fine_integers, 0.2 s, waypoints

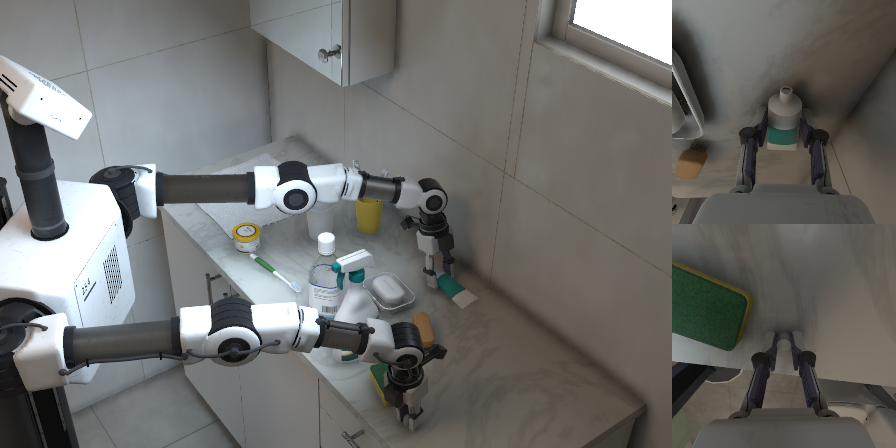R 737 -5 19, 8 12 -99, 82 -57 0, 18. L 766 443 18, 19 -10 -98, 66 75 5, 40. Camera 802 -1183 1346, -14 80 -59, 99 17 0
73740,-452,1944,-27168,-14227,-1891,1781,76646,44263,1793,10404,27375,-428,4019

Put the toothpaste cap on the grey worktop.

73740,-469,1911,-27191,-14202,-2060,3298,76683,44267,1796,10397,27362,-424,5935
